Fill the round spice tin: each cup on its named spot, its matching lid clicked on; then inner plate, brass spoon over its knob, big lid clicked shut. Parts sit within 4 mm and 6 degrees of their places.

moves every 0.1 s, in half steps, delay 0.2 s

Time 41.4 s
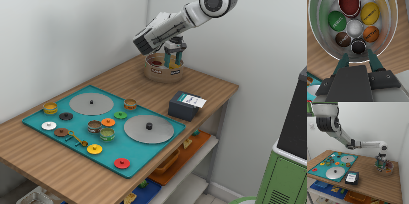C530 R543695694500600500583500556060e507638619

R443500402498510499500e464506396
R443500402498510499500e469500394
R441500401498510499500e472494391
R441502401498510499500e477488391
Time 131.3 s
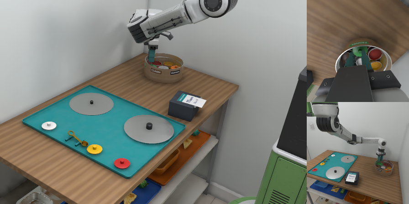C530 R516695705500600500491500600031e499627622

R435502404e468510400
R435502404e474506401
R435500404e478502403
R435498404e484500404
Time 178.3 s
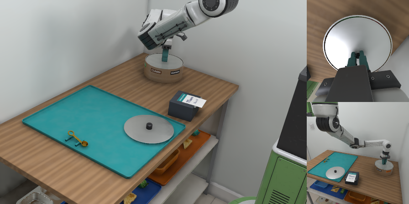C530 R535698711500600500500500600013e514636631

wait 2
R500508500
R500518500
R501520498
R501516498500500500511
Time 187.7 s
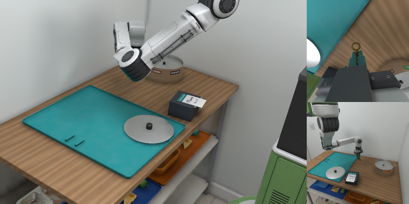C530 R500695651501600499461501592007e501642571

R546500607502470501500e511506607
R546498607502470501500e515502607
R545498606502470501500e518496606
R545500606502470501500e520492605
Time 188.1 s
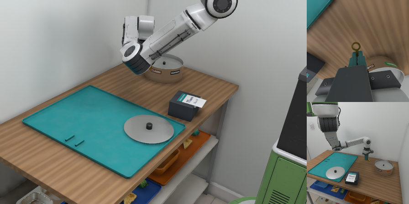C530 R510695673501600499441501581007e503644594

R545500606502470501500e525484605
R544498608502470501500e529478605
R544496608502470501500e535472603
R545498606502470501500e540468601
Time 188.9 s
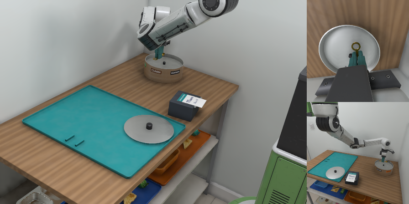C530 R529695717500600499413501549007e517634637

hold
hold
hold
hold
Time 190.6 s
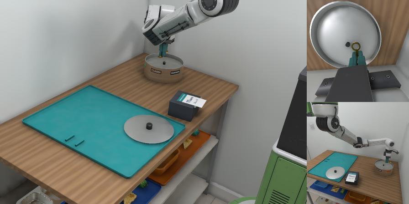C530 R535695720500600500410500544007e520635638

R509520495
R500520500
R500518500
R500516500
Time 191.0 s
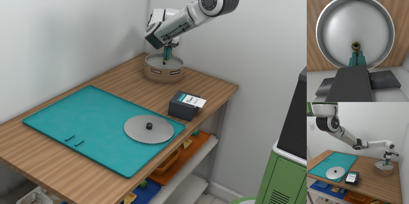C530 R539700718500600499410500543007e521637637

R500514500
R500508500
hold
hold
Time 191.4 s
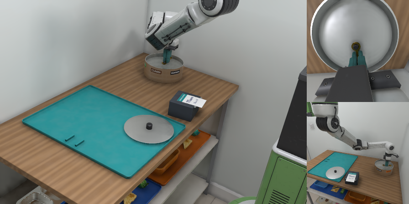C530 R539703718500600499410500543007e522638637

hold
hold
R503500499
hold
R503500499
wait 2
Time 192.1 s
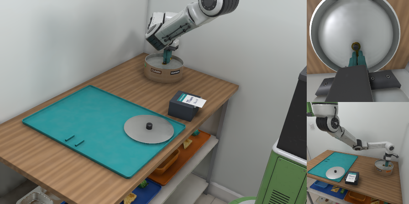C530 R539703718500600500410500543007e522638637

R500500500500502500511
hold
R500500500500500500500
hold
hold
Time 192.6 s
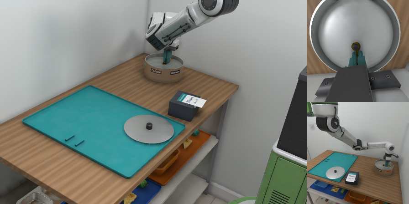C530 R539703718500600500410500544015e522638637

hold
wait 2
R500482496
R499464488500500500526
R494456457500504500500e467508462
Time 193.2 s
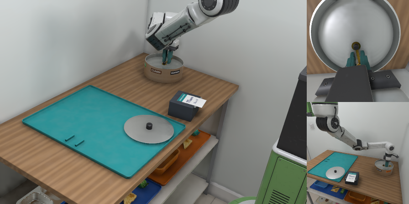C530 R539702718500600500410500544018e522638637

R488460423500508500500e460524432
R486476400500510500500e464538409
R487490389500512500500e475542399
R486500387498514499500e482540394
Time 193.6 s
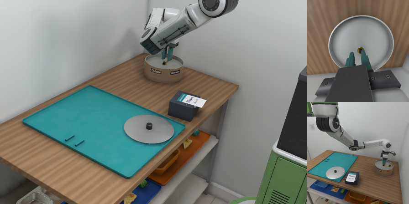C530 R537694704500600501412500548031e515643624

R484500386498514499500e489534395
R484500386498514499500e494530393
R485500384498514499500e497524392
R486500387497512501500e497516392
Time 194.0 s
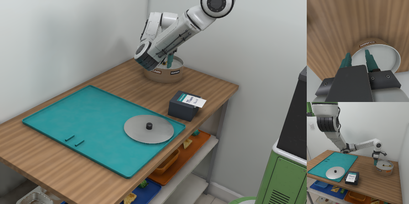C530 R534694680500600501418499557044e512650601

R484500386497512501500e495506391
R484500386498514499500e492494387
R482500385498514499500e491482385
R484500386498514499500e489472384
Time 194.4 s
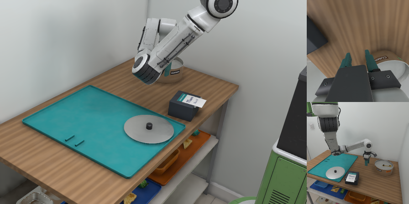C530 R531694657500600501423499564044e511652577

R484500386497512501500e492462383
R484500386498512499500e495452382
R485500384498514499500
R485502384496514498500
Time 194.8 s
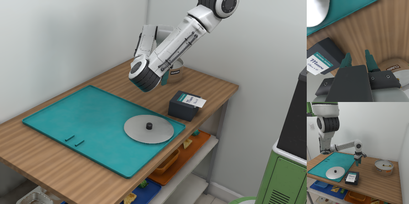C530 R527694633499600501429499571044e510644552

R484502386498514499500
R484504386498512499500
R484506386498512499500e531412390
R484508386498512499500
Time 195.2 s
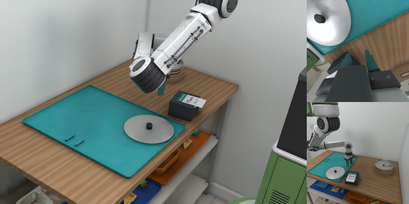C530 R524695609500600500437499578044e514630527

R486510387500514500500
R486518391500514500500
R486526400500512500500
R489532426498508499500
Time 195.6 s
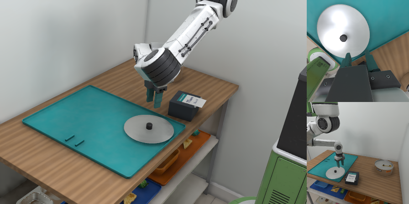C530 R521697586499600500445500583044e523611507

R494530457498506499500
R497520483
hold
hold
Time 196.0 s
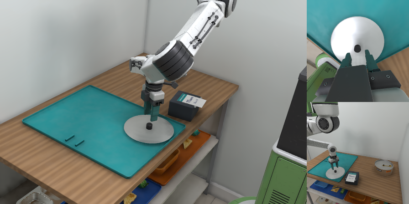C530 R519703575500600500449500586044e528606502

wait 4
R499498502
hold
hold
hold
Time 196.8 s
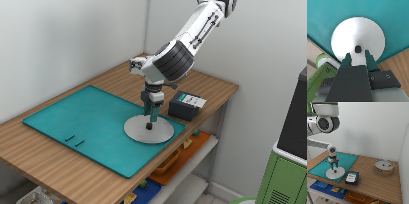C530 R519703575500600499449500586044e528606502

R502514501
R502528501
R502542501e497524510
R500548500
R500542500
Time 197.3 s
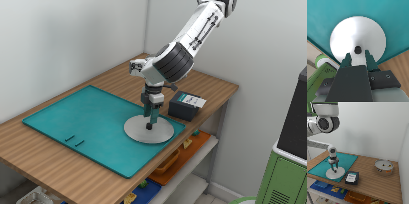C530 R519707575500600500449500586044e528609504

R500526500
hold
R500502500
hold
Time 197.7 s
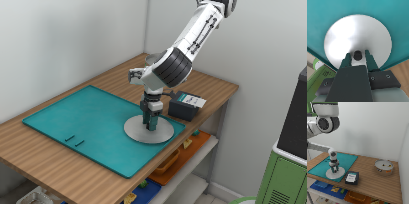C530 R519715575500600499449500586044e528613505

R500500500500500500472
hold
hold
hold
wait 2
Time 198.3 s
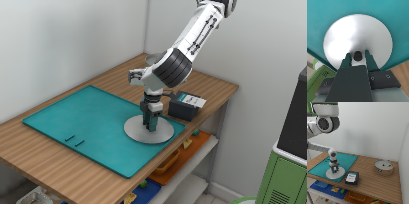C530 R519715575500600499449500586034e528613505

hold
hold
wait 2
R501482503
R501460507
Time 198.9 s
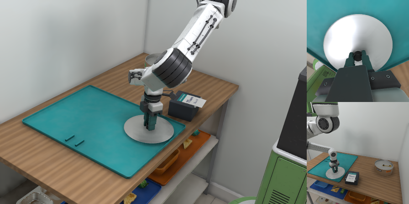C530 R519715575500600499449500586025e528613505

R504432520
R506414538e474476503
R512416563e457500524
R516432583500502500500e445528545
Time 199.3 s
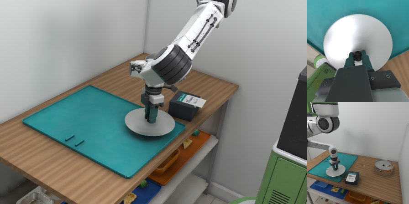C530 R520702579500600500449500586025e526608505

R519452598e438556568
R520468605e436570587
R520482610e441580605
R520490610500502500500e449578611
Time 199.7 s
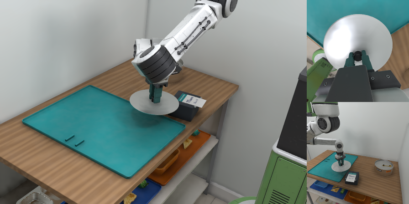C530 R524691599500600500449500586025e513618518

R520496610e459574618
R520498612502502501500e469566620
R521500612502502501500e479560623
R522498611e487552625
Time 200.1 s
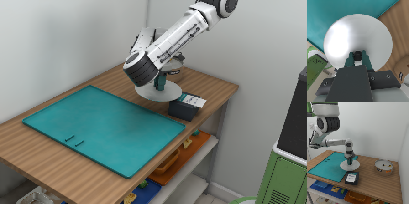C530 R528690622500600499450501587025e504634543

R520498610500502500500e489538624
R520500610e477512626
R520500612502502501500e478500625
R520498612e494502619
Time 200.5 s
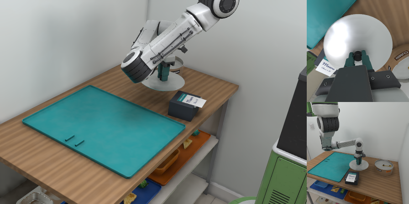C530 R532690645500600499451501587025e501642570

R520498612e507504614
R520498612502502501500e511498612
R520498612e514492609
R518498611502502501500e516486605
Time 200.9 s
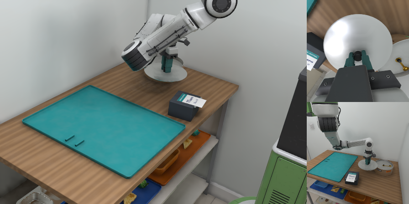C530 R537690669500600499452501588025e501642595

R518498611e519480603
R516498605503502499500e523474595
R513496584e518476573
R506498556
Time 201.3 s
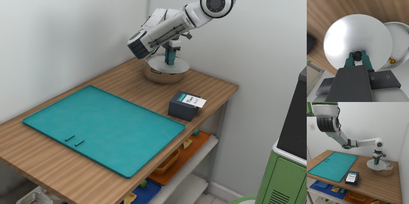C530 R541690691501600499453502588025e506638617

R501498529
R497496512
hold
hold
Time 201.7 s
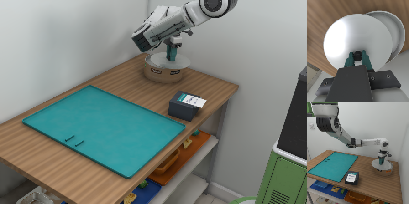C530 R542690699501600500453501588025e508636624

hold
R493498514
R483500532
R473502551
R467502560
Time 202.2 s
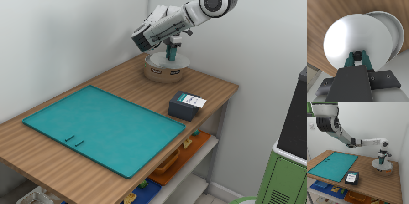C530 R541690701501600500453500589025e508635626

R477510544
R489520519501500503500
R496524505
R500520500
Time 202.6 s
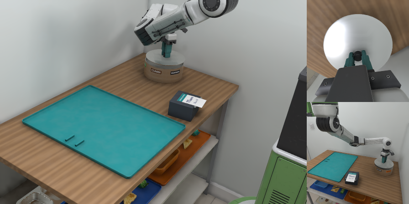C530 R536692711501600499453501588025e511632632

R500516500e501500498
R500514500
R500514500
R500516500
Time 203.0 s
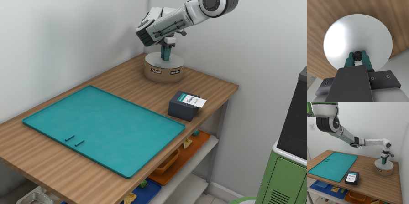C530 R536696711500600500453500588025e511632632

R500518500
R500516500
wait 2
R500508500
R500502500500500500513
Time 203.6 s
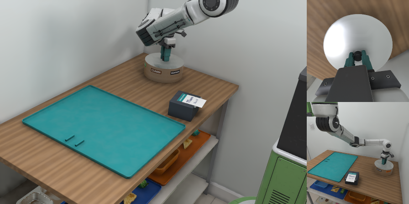C530 R536697711500600500453500588025e512633632

R500500500
hold
hold
hold
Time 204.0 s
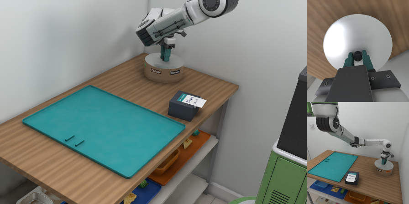C530 R536697711500600500453500588038e512633632

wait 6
R501500498
hold
hold
R500498500
hold
R500492500500500500540
R500478500500500500540
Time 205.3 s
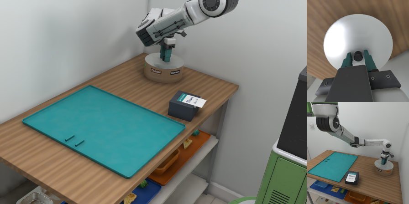C530 R536697711500600500453500588038e511633632

R500456496500500500540
R503434488500500500540e477480493
R508434466500500500540e472488480
R515452436500500500540e472506456
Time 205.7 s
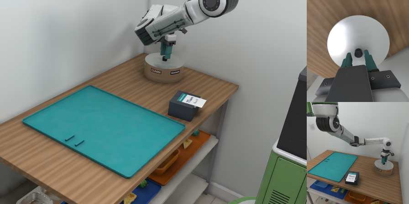C530 R536688710500600500453500589049e509631631

R523474416500500500536e478524440
R523486411e482528436
R519492423e488524446
R513496444
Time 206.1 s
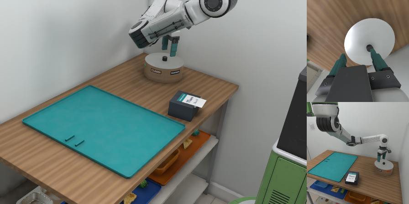C530 R540681695499600501454499589085e504634620

R508498469
R505500485
hold
hold
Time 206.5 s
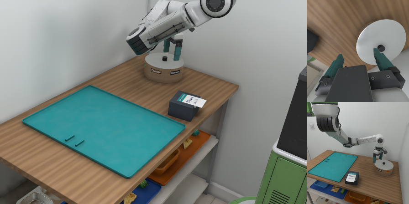C530 R542680687500600500454499589094e503636615

hold
hold
hold
hold
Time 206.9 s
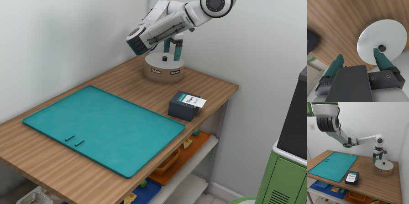C530 R542680686500600500454500589094e503636615

hold
hold
hold
hold
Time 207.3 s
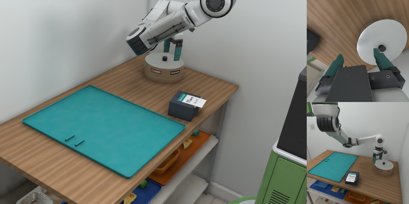C530 R542680686500600500454500589094e503636615

done
